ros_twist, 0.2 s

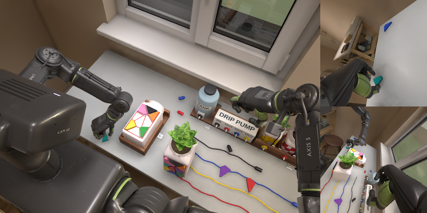R 423 -338 365, 0 1 -100, 33 94 1, 17, tips 17 24 107, 17 70 108, 6 44 74, -10 40 66, -21 39 59. L 284 143 27, -19 -12 -97, 59 -81 -1, 18, tips 15 -24 124, 15 -70 125, 6 -44 75, -10 -40 66, -22 -39 59. Base. Camera -13 -288 1032, 45 24 -86, 46 -89 0

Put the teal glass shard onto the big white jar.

right_twist: {linear: {x: 0.000, y: 0.000, z: 0.000}, angular: {x: 0.00, y: 0.00, z: 0.00}}
right_gripper: {position: 0.018}
right_thumb: {thumb_x: 0.000, thumb_y: 0.000, thumb_z: 0.000}
right_index: {index_x: 0.000, index_y: 0.000, index_z: 0.000}
right_middle: {middle_x: 0.000, middle_y: 0.000, middle_z: 0.000}
right_ring: {ring_x: 0.000, ring_y: 0.000, ring_z: 0.000}
right_little: {little_x: 0.000, little_y: 0.000, little_z: 0.000}
left_twist: {linear: {x: -0.009, y: -0.005, z: -0.020}, angular: {x: 0.00, y: 0.00, z: 0.00}}
left_gripper: {position: 0.018}
left_thumb: {thumb_x: 0.000, thumb_y: 0.000, thumb_z: 0.000}
left_index: {index_x: 0.000, index_y: 0.000, index_z: 0.000}
left_middle: {middle_x: 0.000, middle_y: 0.000, middle_z: 0.000}
left_ring: {ring_x: 0.000, ring_y: 0.000, ring_z: 0.000}
left_little: {little_x: 0.000, little_y: 0.000, little_z: 0.000}
cmd_vel: {linear: {x: 0.000, y: 0.000}, angular: {z: 0.00}}
